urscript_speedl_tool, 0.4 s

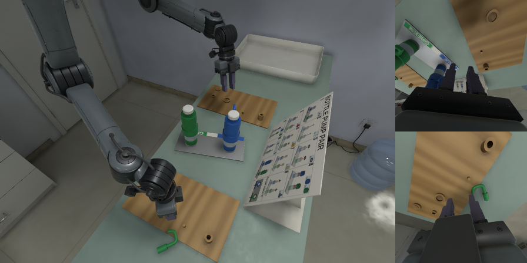R -108 623 222, 0 100 0, 17 0 -99, 38. L 113 542 717, 10 96 -26, 88 3 47, 28. Base. Camera 724, -3 76 65, 100 4 0

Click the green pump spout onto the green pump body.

speedl(in_tool([-0.103, 0.178, 0.071, 0.01, 0.00, -0.48]), a=5) # right
rq_move(152) # right
speedl(in_tool([-0.003, -0.005, -0.003, -0.06, 0.50, 0.00]), a=5) # left
rq_move(179) # left
set_base([0.000, 0.000, 0.000])
